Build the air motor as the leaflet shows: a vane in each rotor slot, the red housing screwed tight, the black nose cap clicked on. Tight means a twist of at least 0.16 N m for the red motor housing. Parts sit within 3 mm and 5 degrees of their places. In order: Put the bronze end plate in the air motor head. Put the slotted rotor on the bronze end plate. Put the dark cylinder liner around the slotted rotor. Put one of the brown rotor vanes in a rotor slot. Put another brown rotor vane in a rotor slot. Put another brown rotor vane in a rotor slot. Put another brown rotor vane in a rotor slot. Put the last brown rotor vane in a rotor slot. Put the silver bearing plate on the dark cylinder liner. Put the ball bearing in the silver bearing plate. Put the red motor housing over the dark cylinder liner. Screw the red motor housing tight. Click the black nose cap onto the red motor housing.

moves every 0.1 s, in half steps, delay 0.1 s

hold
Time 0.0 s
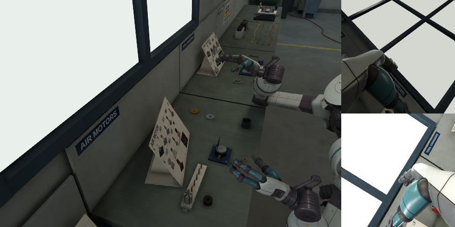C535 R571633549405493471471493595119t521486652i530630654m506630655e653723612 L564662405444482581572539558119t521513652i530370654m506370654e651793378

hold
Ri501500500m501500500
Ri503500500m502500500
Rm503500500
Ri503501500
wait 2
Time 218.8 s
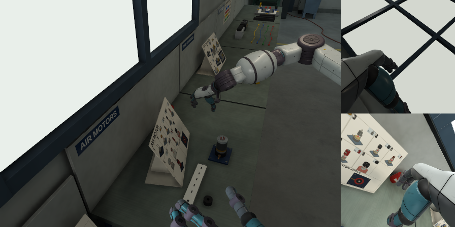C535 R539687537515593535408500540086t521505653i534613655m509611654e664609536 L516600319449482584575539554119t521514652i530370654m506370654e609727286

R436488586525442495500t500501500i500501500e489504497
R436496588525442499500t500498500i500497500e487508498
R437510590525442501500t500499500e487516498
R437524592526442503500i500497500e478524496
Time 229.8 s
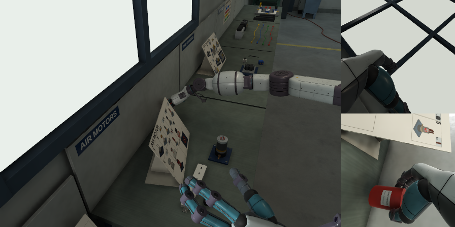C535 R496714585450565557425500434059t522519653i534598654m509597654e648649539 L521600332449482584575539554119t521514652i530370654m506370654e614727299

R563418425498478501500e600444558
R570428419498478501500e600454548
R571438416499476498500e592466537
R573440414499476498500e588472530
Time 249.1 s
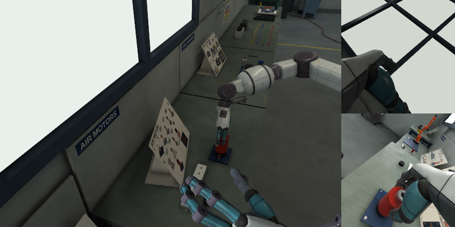C535 R565718500501600501451501413057t521518653i534596654m509596655e680636553 L521599332449482584575540554119t521514652i530370654m506370654e614727299

R501500498499568502500
R501500498499560502500
R501500498499556502500
R501500496501556502500e524500503
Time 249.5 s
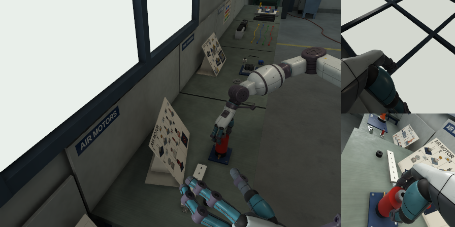C535 R565718500501600500416501445057t521518653i534596654m509596655e688632555 L521599332449482584575539554119t521514652i530370654m506370654e614727299

R501500496501558502500e523522501
R501500496501558502500
R501500496501558504500
R501500496501564502500t505526495i498487498
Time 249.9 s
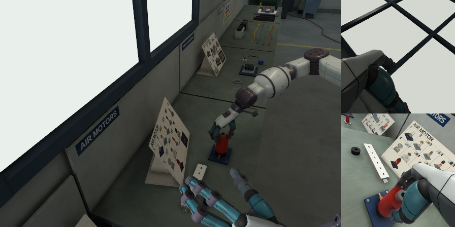C535 R565718500501600500401501484057t520518653i534596654m509596655e690636555 L521599332449482584575540554119t521514652i530370654m506370654e614727299

R499500496501572502500
R499498496501578502500
R499498496502588501500t504528495m500487496e442524488
R498500494502600501500
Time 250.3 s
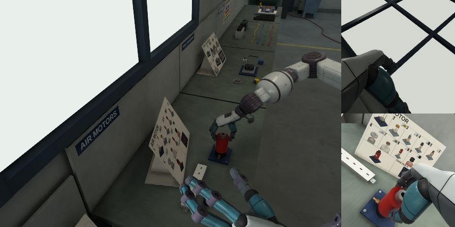C535 R565718500500600499407501536057t521518653i534596655m509596655e684641554 L521599332449482584575539554119t521514652i530370654m506370654e614727299

R496500495502608501500e396528472
R496498495502610499500
R497498497504610499500e385534457
R497500497503610497500e386518452
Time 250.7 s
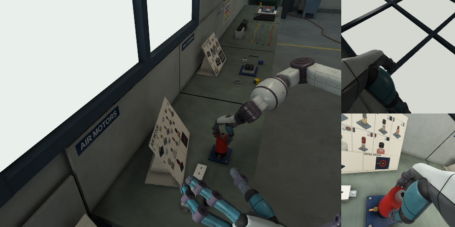C535 R566719500499600498458501591057t521518653i534596655m509596654e664648547 L521599332449482584575539554119t521514652i530370654m506370654e614727299

R496500495501610498500e386478452
R497500497501610498500t504526496m500488497e391442455
R497500497501598498500t502511499i499494499m500494499e409430460
R497498497501578496500t500499500i500499500m500499500e430436468
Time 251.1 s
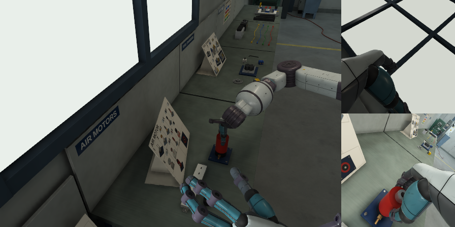C535 R566719500498600499535502594057t521519653i534596655m509596654e645639539 L521599332449482584575539554119t521514652i530370654m506370654e614727299

R496498499501548496500i500501500m500501500e456456478
Rt500499500
Rt500499500
Rt500498500i500501500m500501500
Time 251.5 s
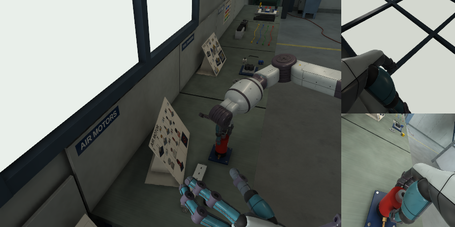C535 R565718500499600500560500580061t521517653i534599655m508599655e640634536 L521599332449482584575539554119t521514652i530370654m506370654e614727299

Rt500494500i500505500m500504500
R499500498500502500500t500494500i500508500m500507500
R500500500500506500500i500506500e495488497
R500500500500492500500t501499500i500502500m500503500e498478501
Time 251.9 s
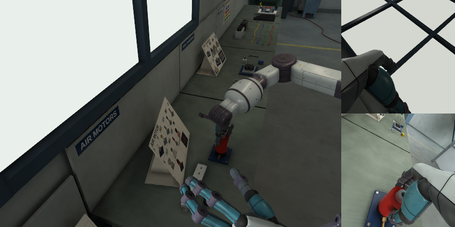C535 R565718500500600500561500579072t521511653i534605655m509604654e639633535 L521600332449482584575539554119t521514652i530370654m506370654e614727299

R500498500500464500500i500499500m501500500e509474508
R502500499500432500500
R502498499500408500500e546468528
R502498499500394500500
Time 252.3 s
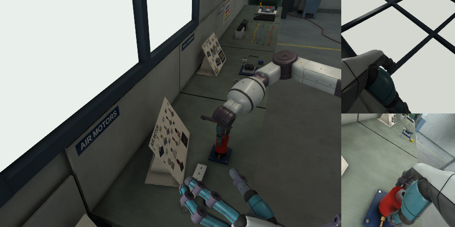C535 R565719500500600500532500595073t521511653i534605655m509605654e644628539 L521600332449482584575539554119t521514652i530370654m506370654e614727299

R502498499501388502500e578466539
R502500501501388502500
R502498501501388502500e605476544
R502500499499388502500
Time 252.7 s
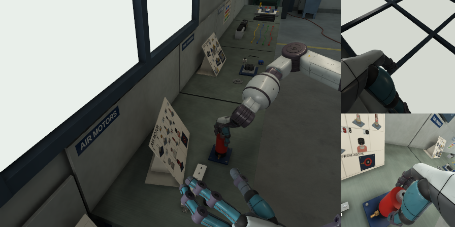C535 R565718500501600501455500589073t522511653i534605655m509605654e661622547 L521599332449482584575540554119t521513652i530370654m506370654e614727299

R502498499499388502500e613486536
R502498501499396502500
R501498502497406503500e576482517
R501502502496416501500
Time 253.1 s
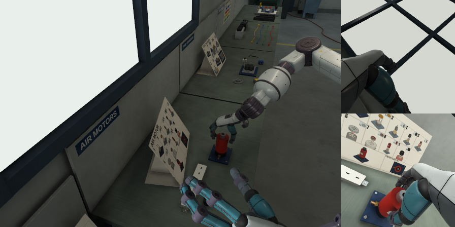C535 R565718500501600502406500533073t522511653i534605655m510605654e679618553 L521599332449482584575540554119t521514652i530370654m506370654e614727299

R498500501496432501500
R499498502496446501500
R501498502498454501500e501468496
R499498502498458501500
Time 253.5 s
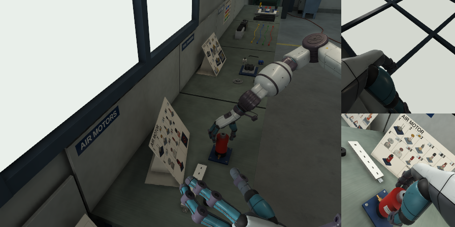C535 R565719500500600501401500486073t522511653i534605655m509605654e682613553 L521600332449482584575539554119t521514652i530370654m506370654e614727299

R498498501498458501500
R501504502498460499500
R497500503500460500500e501518504
R497500503500462500500e511550509
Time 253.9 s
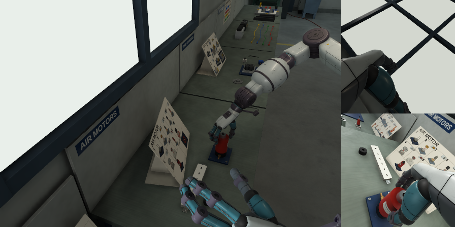C535 R565718500500600501410500457073t522511653i534605655m509605654e680610552 L521600332449482584575539554119t521514652i530370654m506370654e614727299

R501502502499462498500e514566511
R501496502498460501500
R501502502499456498500
R500500500500444500500
